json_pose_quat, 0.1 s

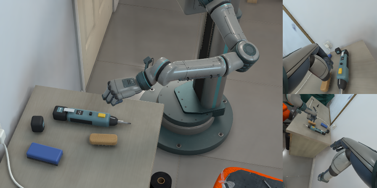R 416 119 295, 0 0 -100, 78 63 0, 93, tips 15 -10 122, 21 103 119, 4 105 123, -13 105 119, -28 101 98. L 544 516 118, 43 -10 -90, -90 -2 -43, 0, tips 22 -45 80, 18 -49 119, 6 -37 87, -9 -31 78, -20 -32 71. Camera 761 1555 1326, -20 -64 -74, -96 28 3
{"right": {"position": [0.416, 0.119, 0.295], "rotation": [0.000, -0.431, -0.902, -0.001], "gripper": 0.093, "thumb": [0.015, -0.010, 0.122], "index": [0.021, 0.103, 0.119], "middle": [0.004, 0.105, 0.123], "ring": [-0.013, 0.105, 0.119], "little": [-0.028, 0.101, 0.098]}, "left": {"position": [0.544, 0.516, 0.118], "rotation": [0.121, -0.687, 0.690, -0.194], "gripper": 0.000, "thumb": [0.022, -0.045, 0.080], "index": [0.018, -0.049, 0.119], "middle": [0.006, -0.037, 0.087], "ring": [-0.009, -0.031, 0.078], "little": [-0.020, -0.032, 0.071]}}

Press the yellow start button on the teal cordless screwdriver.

{"right": {"position": [0.416, 0.120, 0.294], "rotation": [0.000, -0.431, -0.902, 0.000]}, "left": {"position": [0.522, 0.517, 0.146], "rotation": [0.120, -0.687, 0.691, -0.194], "thumb": [0.021, -0.045, 0.080], "index": [0.017, -0.050, 0.120], "middle": [0.006, -0.036, 0.087]}}
